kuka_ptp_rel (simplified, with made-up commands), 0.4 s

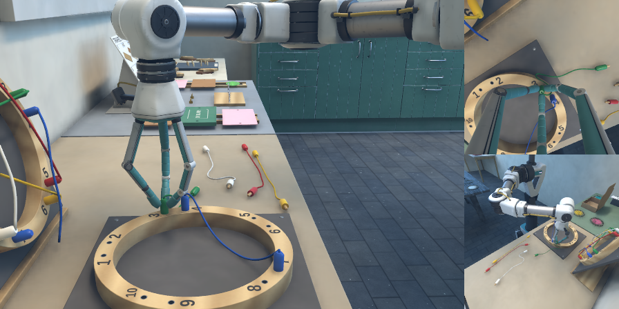R joints 91 50 -81 86 -95 93 6, 604 -242 825, 0 0 -100, -86 -50 0, 11, tips 0 -12 199, 10 6 200, -10 6 199. Torso joints 244. Base. Camera 506 465 1145, -2 -95 -32, -100 3 0

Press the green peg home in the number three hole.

PTP_REL {A1 1.76, A2 0.76, A3 0.95, A4 1.22, A5 0.60, A6 1.62, A7 1.42}
GRIP(7.4)
SET_thumb({thumb_x 0.0, thumb_y -1.6, thumb_z 0.7})
SET_index({index_x 2.4, index_y 1.0, index_z 2.0})
SET_middle({middle_x -2.4, middle_y 1.0, middle_z 2.0})
